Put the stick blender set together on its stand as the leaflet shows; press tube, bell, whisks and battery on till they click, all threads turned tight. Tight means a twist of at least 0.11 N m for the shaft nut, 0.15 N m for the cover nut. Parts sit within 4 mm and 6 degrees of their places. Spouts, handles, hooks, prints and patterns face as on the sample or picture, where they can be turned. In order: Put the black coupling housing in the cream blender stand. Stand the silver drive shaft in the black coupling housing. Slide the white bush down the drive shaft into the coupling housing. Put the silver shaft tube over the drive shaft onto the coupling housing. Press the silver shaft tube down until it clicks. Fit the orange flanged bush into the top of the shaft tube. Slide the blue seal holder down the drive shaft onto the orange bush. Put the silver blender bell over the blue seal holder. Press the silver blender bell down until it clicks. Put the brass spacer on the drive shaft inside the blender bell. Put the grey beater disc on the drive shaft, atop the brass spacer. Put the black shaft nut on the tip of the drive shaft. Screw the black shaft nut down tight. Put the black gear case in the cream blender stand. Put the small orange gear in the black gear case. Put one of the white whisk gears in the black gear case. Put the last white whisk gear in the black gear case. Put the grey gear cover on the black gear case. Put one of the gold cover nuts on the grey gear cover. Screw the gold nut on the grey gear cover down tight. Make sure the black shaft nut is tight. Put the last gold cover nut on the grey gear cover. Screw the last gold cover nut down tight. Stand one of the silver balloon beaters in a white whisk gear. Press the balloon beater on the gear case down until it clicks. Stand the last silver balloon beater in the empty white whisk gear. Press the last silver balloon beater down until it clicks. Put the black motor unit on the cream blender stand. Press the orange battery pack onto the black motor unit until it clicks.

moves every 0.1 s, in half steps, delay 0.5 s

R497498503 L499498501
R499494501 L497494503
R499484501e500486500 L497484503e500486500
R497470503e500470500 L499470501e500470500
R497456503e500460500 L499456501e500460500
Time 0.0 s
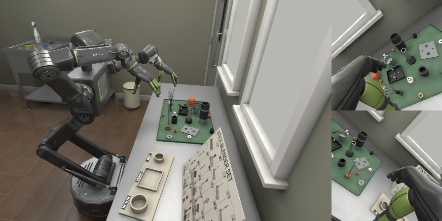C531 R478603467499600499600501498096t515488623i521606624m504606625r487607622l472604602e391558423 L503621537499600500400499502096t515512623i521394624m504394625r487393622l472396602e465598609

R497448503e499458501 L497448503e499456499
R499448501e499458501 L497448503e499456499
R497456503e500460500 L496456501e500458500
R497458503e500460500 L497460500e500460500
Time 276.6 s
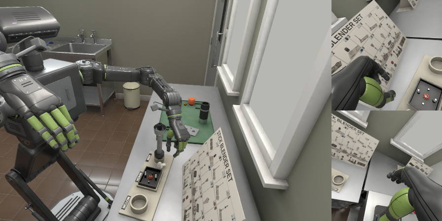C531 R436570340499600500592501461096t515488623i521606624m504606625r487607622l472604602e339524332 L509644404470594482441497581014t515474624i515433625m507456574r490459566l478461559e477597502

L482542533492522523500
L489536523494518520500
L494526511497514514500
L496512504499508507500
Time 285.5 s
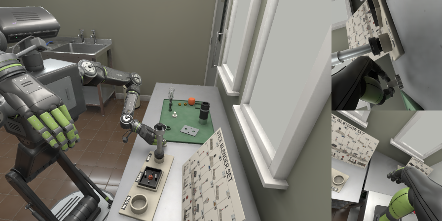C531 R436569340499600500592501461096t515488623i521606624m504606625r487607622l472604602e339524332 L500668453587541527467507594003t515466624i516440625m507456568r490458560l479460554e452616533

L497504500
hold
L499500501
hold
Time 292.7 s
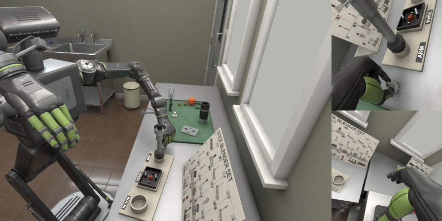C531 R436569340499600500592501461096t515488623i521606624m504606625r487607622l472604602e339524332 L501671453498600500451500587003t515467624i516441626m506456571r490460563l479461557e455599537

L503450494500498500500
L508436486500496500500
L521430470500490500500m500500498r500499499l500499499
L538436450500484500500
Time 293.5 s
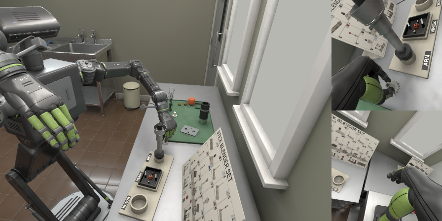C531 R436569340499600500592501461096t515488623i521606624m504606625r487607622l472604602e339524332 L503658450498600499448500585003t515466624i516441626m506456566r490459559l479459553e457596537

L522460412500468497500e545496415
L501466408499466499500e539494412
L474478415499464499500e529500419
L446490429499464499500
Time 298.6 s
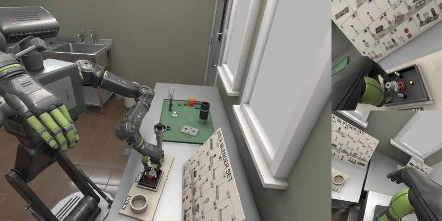C531 R436570340499600500592501461096t515488623i521606624m504606625r487607622l472604602e339524332 L488667404501600497400501501010t515472624i515435626m507458569r490458561l478460556e474614482

L551424489r500500502l501500501
L578440498500496500500t500501500r500501501
L593454511500492500500m500499501
L598470527500488500500r500501501
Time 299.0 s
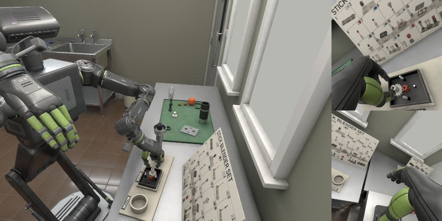C531 R436570340499600500592501461096t515488623i521606624m504606625r487607622l472604602e339524332 L488656402501600497400501501013t515474624i515433626m507458572r490458563l478460558e476609480

L595480541500484500500
L589486555500482500500m499499501e503484523
L579488568499480499500l500501500e503482531
L567490580500476497500
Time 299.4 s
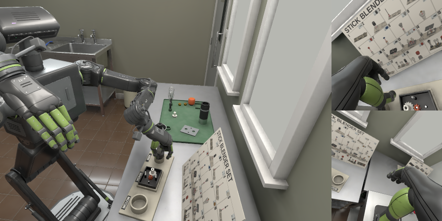C531 R436570339499600500592501461096t515488623i521606624m504606625r487607622l472604602e339524332 L504643401501600497400501498016t515475624i515431626m507457573r490459565l479460559e479601480

L553494589501474499500
L541494597500472500500
L530494603500470500500
L520496605500468500500e490496555
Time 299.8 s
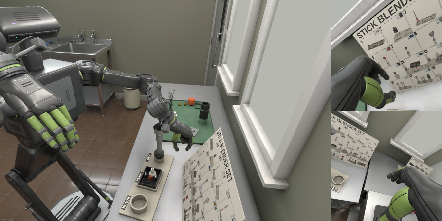C531 R436570340499600500592501461096t515488623i521606624m504606625r487607622l472604602e339524332 L524640412501600497401500485016t515475624i515431626m506456574r490459566l479461559e479597485

L512496607500466500500e489492557
L505496606500466500500e486492557
L498498607501466501500
L493498606501464501500
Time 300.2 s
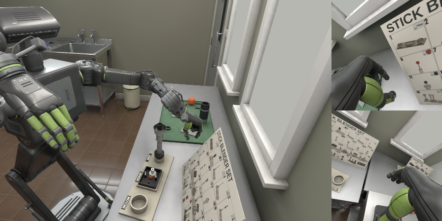C531 R436570340499600500592501461096t515488623i521606624m504606625r487607622l472604602e339525332 L534639432501600498406501465017t515475624i515431626m506456574r490460566l479461559e478597495

L489500605501464501500
L486500605500464500500
L482502606500462500500
L479504606501462501500
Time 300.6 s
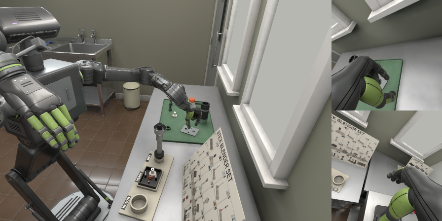C531 R436569340499600500592501461096t515488623i521606624m504606625r487607622l472604602e339524332 L536638456501600499419500442017t515475624i515431626m506456574r490460566l479461559e475596508

L476506603501464501500
L476510603500466500500e469490548
L475512602499466501500
L473516600499466501500
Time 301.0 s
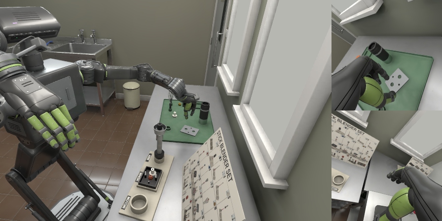C531 R436570340499600500592501461096t515488623i521606624m504606625r487607622l472604602e339524332 L534639479501600499438500421017t515475624i515431626m506456574r490460566l479461559e469596520

L472522599501468501500
L471530595501470501500
L471538592500470500500
L473550581500474500500
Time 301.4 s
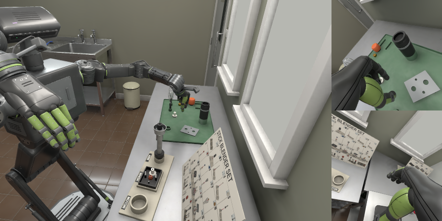C531 R436569340499600500592501461096t515488623i521606624m504606625r487607622l472604602e339524332 L529641502501600499461500408017t515475624i515431626m506456574r490460566l479461559e462594531

L478560559500478500500
L483558540500482500500
L489548523500486500500
L494528509
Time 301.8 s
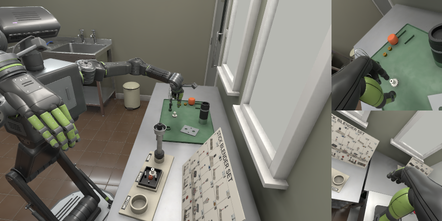C531 R436569340499600500592501461096t515488623i521606624m504606625r487607622l472604602e339524332 L523648523500600499484499401017t515475624i515431626m506456574r490460566l479461559e454594540

hold
L496498499
hold
hold
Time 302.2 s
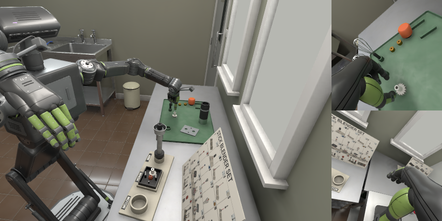C531 R436569340499600500592501461096t515488623i521606624m504606625r487607622l472604602e339524332 L520661534500600499498499400017t515475624i515431626m506456574r490460566l479461559e452596541

L499498499
L499500499
L500510494
L501520493503500500500
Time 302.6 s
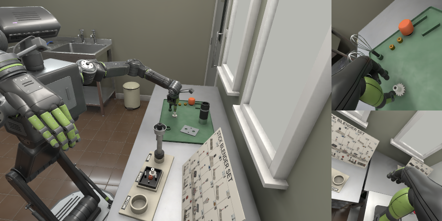C531 R436569340499600500592501461096t515488623i521606624m504606625r487607622l472604602e339524332 L519663534500600499499499400017t515475624i515431626m506456574r490460566l479461559e452597541

L500524494
L499522499
L499518499
L497514500
L497506500
